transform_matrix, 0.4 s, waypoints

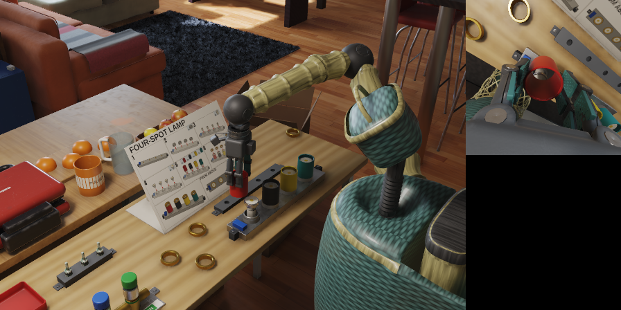R 541 -28 182, 0 0 -100, 31 -95 0, 55. Base. Camera -328 1010 1120, 55 -64 -54, -76 -65 -1
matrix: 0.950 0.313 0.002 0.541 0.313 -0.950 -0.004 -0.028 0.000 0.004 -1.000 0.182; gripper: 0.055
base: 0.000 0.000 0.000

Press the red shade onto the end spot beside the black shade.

matrix: 0.950 0.312 0.002 0.504 0.312 -0.950 -0.004 -0.040 0.000 0.004 -1.000 0.171; gripper: 0.045
